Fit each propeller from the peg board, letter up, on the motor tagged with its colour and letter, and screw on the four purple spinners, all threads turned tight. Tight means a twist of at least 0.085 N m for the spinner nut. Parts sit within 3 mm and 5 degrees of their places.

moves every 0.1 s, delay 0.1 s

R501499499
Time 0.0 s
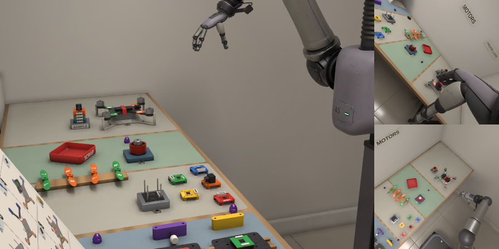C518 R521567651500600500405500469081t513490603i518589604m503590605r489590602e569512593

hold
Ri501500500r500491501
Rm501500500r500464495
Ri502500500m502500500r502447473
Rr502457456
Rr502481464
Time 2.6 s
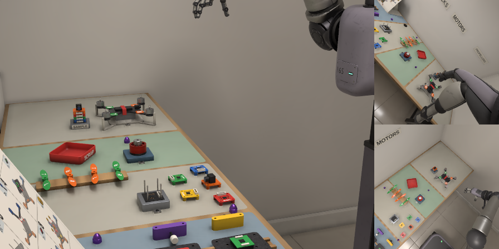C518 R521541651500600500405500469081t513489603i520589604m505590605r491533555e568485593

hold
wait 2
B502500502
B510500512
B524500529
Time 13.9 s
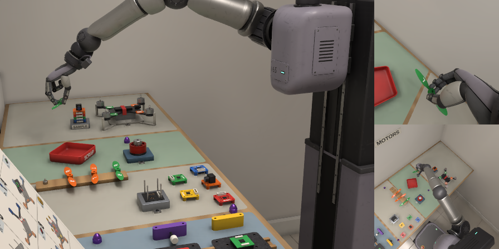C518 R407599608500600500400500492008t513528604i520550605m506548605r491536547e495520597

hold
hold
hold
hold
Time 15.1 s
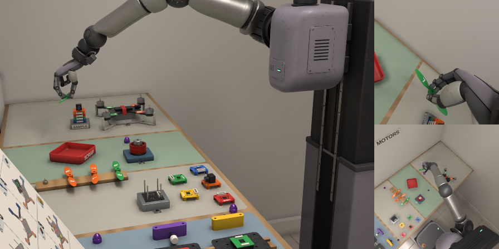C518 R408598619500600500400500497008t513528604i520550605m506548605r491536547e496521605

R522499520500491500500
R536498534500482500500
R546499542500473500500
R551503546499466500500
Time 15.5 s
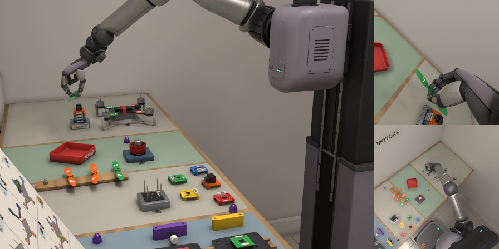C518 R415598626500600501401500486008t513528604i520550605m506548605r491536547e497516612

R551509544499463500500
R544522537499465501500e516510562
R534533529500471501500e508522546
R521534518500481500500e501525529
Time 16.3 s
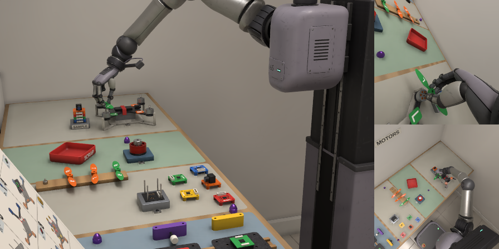C518 R434611643500600500420500440008t513528604i520550605m506548605r491536547e505518644

R501501500
hold
Rt501509497i499495498
hold
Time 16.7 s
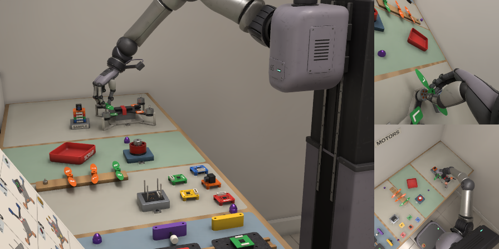C518 R434611643500600500420500439008t513528604i520550605m506548605r491536547e505519644

hold
R500501499
R499503500
R499505500
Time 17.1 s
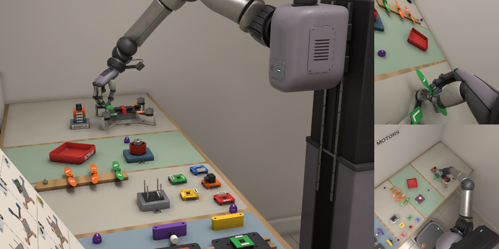C518 R434612643500600500420500439008t513529604i520550605m506548605r491536547e505519644

R500506500
R500506500
R501505500
R501504500
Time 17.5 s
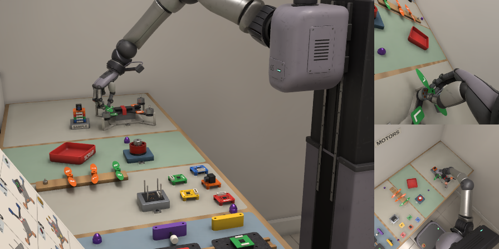C518 R433614644500600500420500439008t513529604i520550605m506548605r491536547e504521645

hold
hold
R501500499
hold
hold
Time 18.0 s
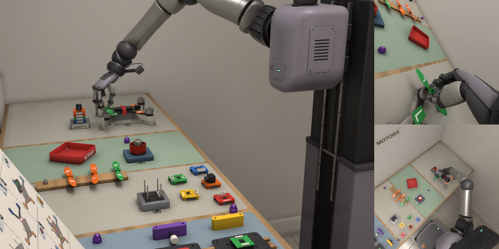C518 R433615644500600500420500439008t513529604i520550605m506548605r491536547e504522645

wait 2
R501502499t501507498i499496499m499497499
R501505499t500502500i500499500m500499500
R500506500t500499500i500501500m500501500
R500504500t500498500i500502500m501502500
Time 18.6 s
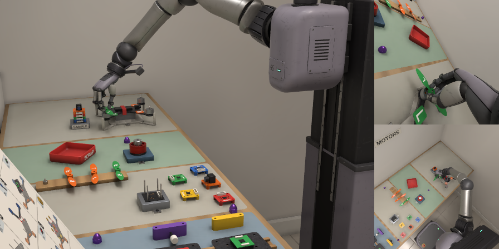C518 R433616644500600500420500439009t513528604i520550605m505549606r491536547e504523645

Rt500497500i500503500m500503500
R501500499t500496500i500504500m500504500
Rt500488500i500511500m500513500r500499504
R501498499t500481500i500519500m500520500
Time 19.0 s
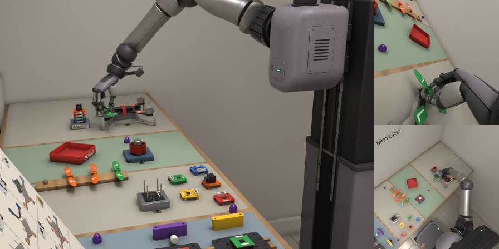C518 R433617644500600500420500439017t513524604i520554605m506553605r491536547e503524645

R501489499t500479500i500521500m500523500r500499505
R501478496r500499504
R500466482r500499504
R500460464501499500500
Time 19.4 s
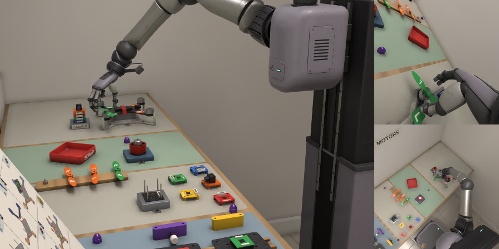C518 R433613643500600499420500440061t513503605i520576606m506577606r492534553e504522645

R499466442501498500500
R498478427e497475463
R498490417500497500500e493484459
R498496413500497500500
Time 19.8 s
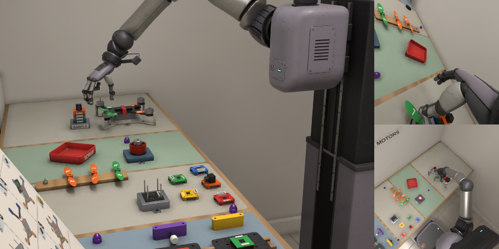C518 R432604626500600500421500438064t513501605i520577605m506578606r492534555e505512637

R498499411500496500500
R498499411500496500500
R498500411500496500500
R498500411500496500500
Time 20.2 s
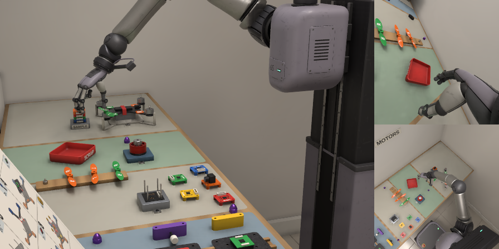C518 R431603599500600501424500435064t513501605i520577605m506578606r492534555e502509623

R498500410499496500500
R498499410499496500500e499512436
R498499410499496500500
R499500411500496500500
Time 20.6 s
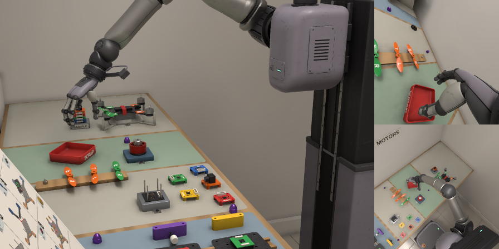C518 R429604571500600500427500432064t513501605i520577605m506578606r492534555e500512605

R498505412
R499512416500497500500
R499526430
R501538447499498501500
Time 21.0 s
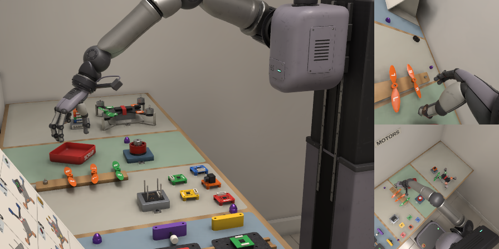C518 R428606544501600501429501430064t513501605i520577605m506578606r492534555e502520584

R501538468
R501529485
R501517495
hold
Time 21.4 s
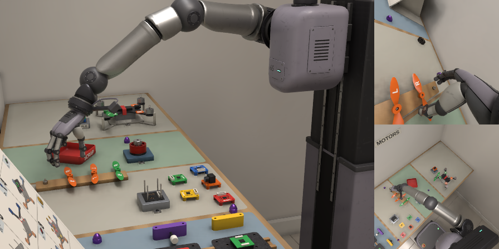C518 R428617534500600500430500429064t513501605i520577605m506578606r492534555e501534577

R501503499
hold
hold
hold
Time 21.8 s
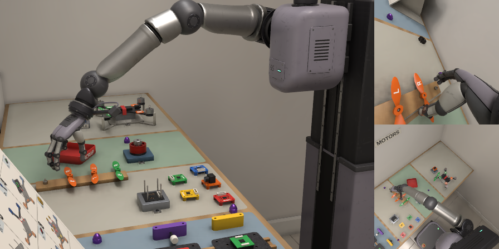C518 R428618533500600500430500429064t513501605i520577605m506578606r492534555e501536577

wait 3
Re503502493
R501499501e505504488
Re509505484
Re508507484
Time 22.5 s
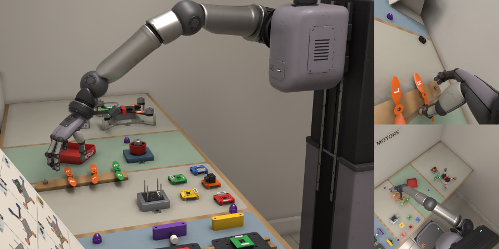C518 R428619533500600500430500429064t513501605i520577605m506578606r492534555e501536576

Re509507485
hold
hold
hold
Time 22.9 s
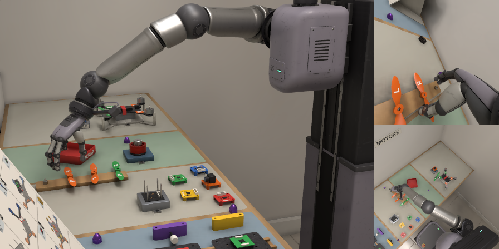C518 R428618533500600500430500429064t513501605i520577605m506578606r492534555e504538571

hold
hold
R500505500500502500500t500504500i499496500m500496500
R500512500500505500500t500512500i499488500m500488500
R499518500500506500500t500512500m500488500e496513503
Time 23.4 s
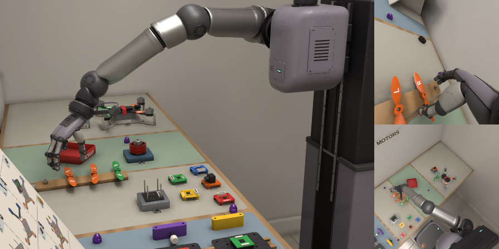C518 R428619533500600500430500429063t513501605i520576605m506577606r492534555e505538571

R499520500500505500500t500511500i500489500m500488500e494514506
R500518500t500510500i500488500m500487500e495512507
R500514501500502500500t500510500i500488500m500487500e496510506
R501509500t500510500i500488500m500488500e497507504
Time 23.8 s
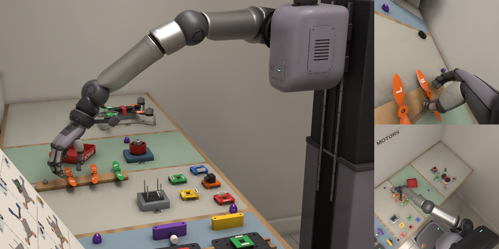C518 R427625534500600500426500433033t513515605i520561606m506561606r492534555e503542572

Rt500511500i500494500m500494500
Rt500501499i500498499m500498499
Rt500505498i500495498m499495498r500500499
Rt500501500i500499500m500499500r500500501
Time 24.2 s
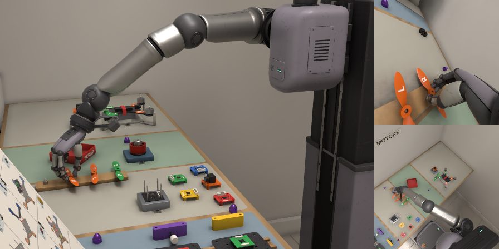C518 R427627534500600500425500434012t513526605i520551606m506551606r492534555e502544573

R501497500t500505499i500498499m500498499r500500499
R501490500t501509498i499496499m500497499r500500498
R501479501t501510497
R502462504500501500500i499495499r500500498
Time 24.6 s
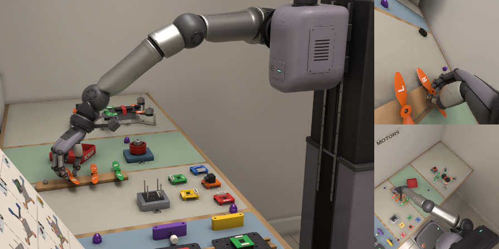C518 R427627534500600500425500434009t513527604i520550605m505548605r492534554e502544573

R505448511500503500500i499494498m500496498r500500498
R510441527500506500500r500500498
R516445543500508500500r500500498
R521461560500510500500e511433528
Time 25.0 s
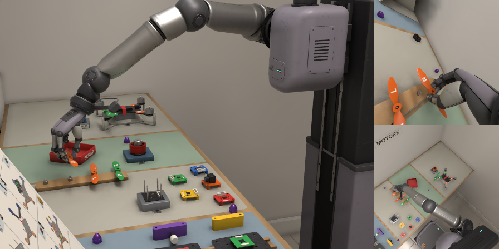C518 R428613537500600500423500436008t513528604i520550605m506548604r492534552e505530573

R525478569500511500500m499497499r500500498
R525491567501510500500
R524497559501509499500r500501498
R522499552501508499500e494476567
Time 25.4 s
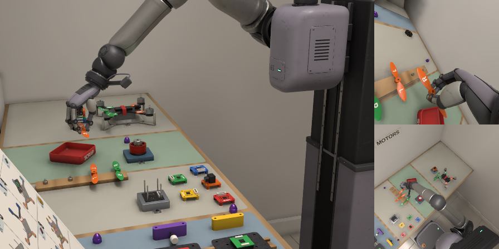C518 R434603556499600500417499445008t513528604i520549605m505548605r492534550e507511585

R521501547501508498500e502481536
R520500545500508499500t501508498r500501499e510484507
R518499544501508500500
R517498546501509501500
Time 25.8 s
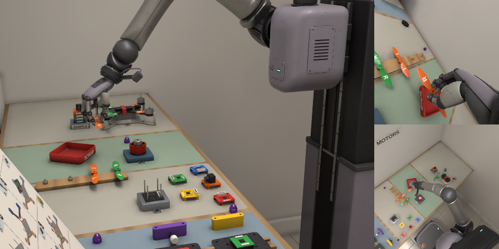C518 R441604572501600500412501453008t513528604i520549605m505548605r492535548e507504598

R519498556500511501500
R522499568500513500500
R525499575500514500500e506490510
R527499578500514500500e504491517
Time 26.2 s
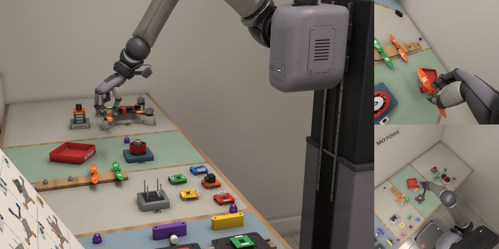C518 R446603589500600500407500462008t513528604i520549605m505548605r491536548e511500595

R528499579500514500500e501492523
R528499579501514500500e500494528
R528499579501514500500e499495534
R529499579501513500500
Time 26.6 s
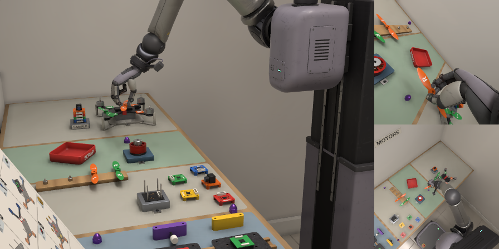C518 R455603614500600500403500477008t513528604i520549605m505548605r491536548e511497601

R529500580500512500500
R528503578500510500500
R525511569500508500500
R521519556501506500500
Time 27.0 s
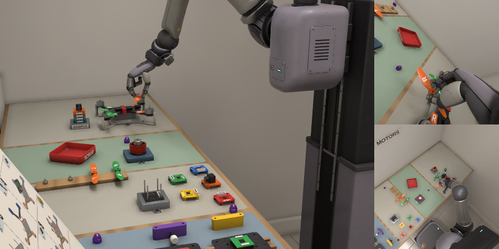C518 R463603639500600500400500490008t513528604i520549605m505548605r491536548e511497614

R514522536
R508519519
R503513507
Ri499494498m500498499r500501499
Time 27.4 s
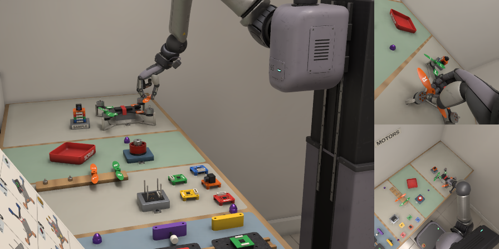C518 R469610654500600500400500495008t513528604i520549605m505548605r491536548e507502623

hold
hold
hold
hold
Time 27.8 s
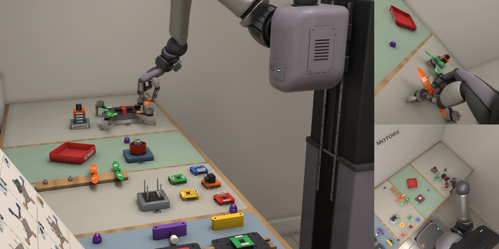C518 R469611654500600500400500496008t513528604i520549605m505548605r491536547e506504624

hold
hold
hold
hold
R500500499
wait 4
R501502499
R502504499
R502506499
R502506499m500499500
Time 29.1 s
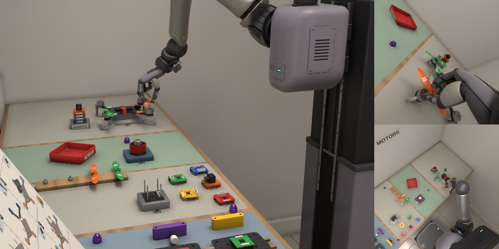C518 R469612654500600500400500496008t513528604i520549605m505548605r491536547e506504624

R501506499
R501505499
R500504499
hold
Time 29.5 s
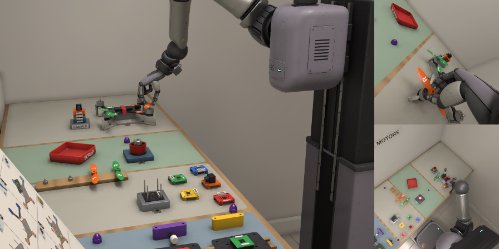C518 R469615654500600500400500496008t512528604i520549605m505548605r491536547e505506625

hold
R501500499
hold
hold
hold
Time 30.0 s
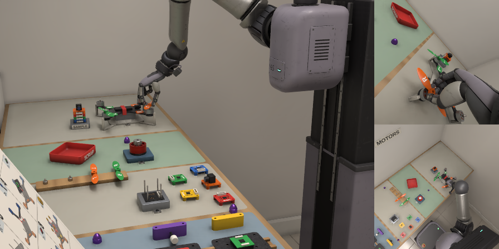C518 R469615654500600500400500496008t512528604i520549605m505548605r491536547e504506625

R501502499t501504499i499497499
R501505499t501500500i500499500m500499500
R500506499t500499500i500502500m500502500
Rt500497500i500503500m500503500
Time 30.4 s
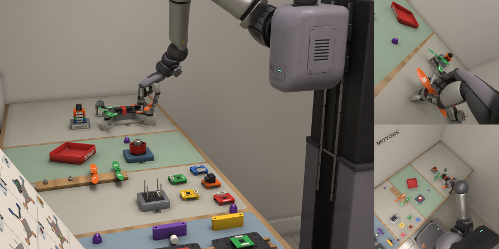C518 R469616654500600500400500496010t512527604i520550605m505549605r491536547e504507625

R500502499t500496500i500504500m500505500
Rt500492500i500508500m500510500r500499502
Rt500485500i500515500m500518500r500499504
R501498500t500478500i500522500m500526499r500499504
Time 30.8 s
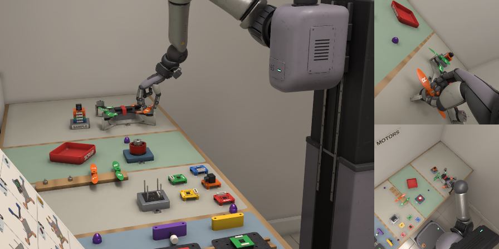C518 R469617654500600500400500496023t512521604i520557605m505556605r492536548e503508625

R501489500t500483500i500518500m500519500r500499505
R501476499m500509500r500499504e514481499
R500456495500499500500r500499504
R499439490
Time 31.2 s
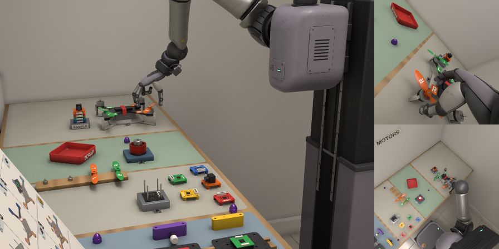C518 R469613654500600500400500495062t512502604i520577605m505578605r492534553e505506625

R498427480500497500500
R496422470500496500500
R494428456500496500500
R492438446500496500500e542473445
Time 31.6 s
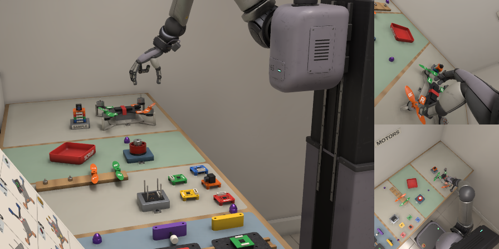C518 R467591647500600500400500492063t512501604i520577605m505578605r492534555e517491618

R492457445
R492474451500498499500
R495488467
hold
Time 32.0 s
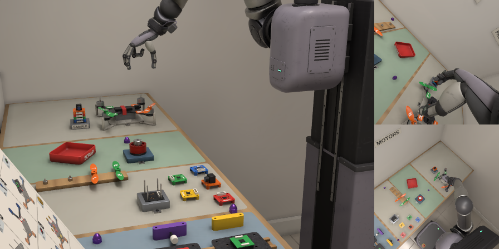C518 R465578631500600500401500489063t512501604i520577605m505578605r492534555e529485602

hold
R500499497
hold
hold
hold
